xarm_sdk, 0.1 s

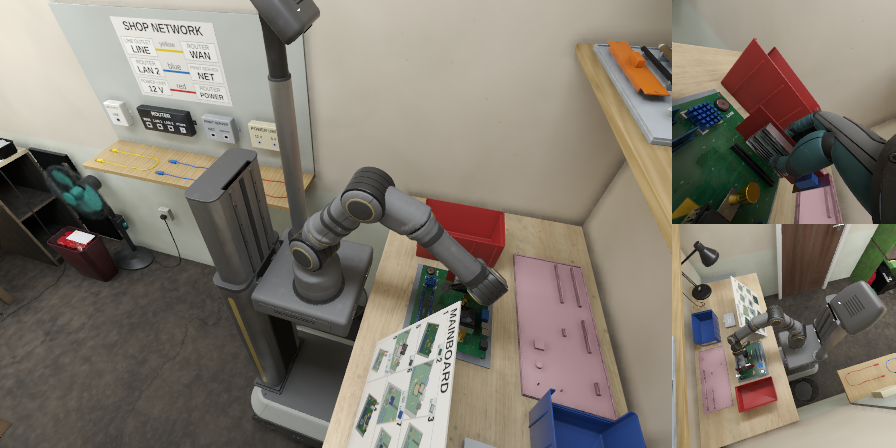R 460 99 84, 6 20 -98, 1 98 20, 7, tips 12 29 105, 21 49 105, 5 49 105. Base. Camera 317 -535 839, -25 68 -69, 95 32 -3
arm.set_servo_cartesian([460.1, 99.1, 83.6, 168.2, 3.3, 178.9])
arm.set_gripper_position(77)
arm.move_thumb(12.3, 29.2, 104.6)
arm.move_index(20.5, 49.1, 104.6)
arm.move_middle(5.5, 49.1, 105.1)
base.move(0.0, 0.0, 0.0)

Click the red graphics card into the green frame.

arm.set_servo_cartesian([461.0, 99.2, 80.2, 170.2, 3.6, 179.0])
arm.set_gripper_position(0)
arm.move_thumb(15.4, 54.3, 93.5)
arm.move_index(17.7, 39.6, 100.6)
arm.move_middle(4.5, 38.1, 100.1)
base.move(0.0, 0.1, 0.0)
